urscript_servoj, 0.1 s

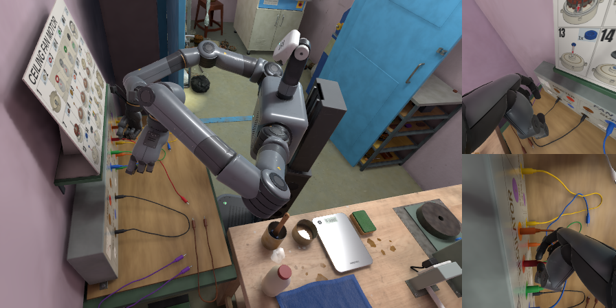R joints 98 27 -98 55 -54 56 -31, 651 138 164, 30 82 -49, -19 -45 -87, 0, tips 13 35 108, 24 53 109, 6 44 68, -13 42 60. L joints 98 104 -72 108 -97 107 -69, 472 371 345, 22 -15 -96, -7 -99 14, 18, tips 17 -22 108, 26 -70 109, 6 -44 75, -13 -40 67. Torso joints 646. Base. Camera 258 825 951, -5 -67 -74, -98 -9 16
servoj([1.7124, 0.4663, -1.7171, 0.9673, -0.9345, 0.9858, -0.5386]) # right
rq_move(255) # right
set_thumb([0.013, 0.035, 0.108]) # right
set_index([0.024, 0.053, 0.109]) # right
set_middle([0.006, 0.044, 0.068]) # right
set_ring([-0.013, 0.042, 0.060]) # right
servoj([1.7139, 1.8141, -1.2530, 1.8930, -1.6925, 1.8718, -1.2003]) # left
rq_move(207) # left
set_thumb([0.017, -0.022, 0.108]) # left
set_index([0.026, -0.070, 0.109]) # left
set_middle([0.006, -0.044, 0.075]) # left
set_ring([-0.013, -0.040, 0.067]) # left
set_torso([0.646])
set_base([0.000, 0.000, 0.0000])

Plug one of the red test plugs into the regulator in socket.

servoj([1.7193, 0.4757, -1.7167, 0.9897, -0.9401, 0.9800, -0.5240]) # right
set_thumb([0.018, 0.040, 0.105]) # right
set_index([0.023, 0.045, 0.106]) # right
set_middle([0.006, 0.044, 0.069]) # right
set_ring([-0.013, 0.041, 0.061]) # right
servoj([1.7131, 1.8140, -1.2526, 1.8908, -1.6925, 1.8707, -1.2021]) # left
set_base([0.000, 0.000, 0.0005])
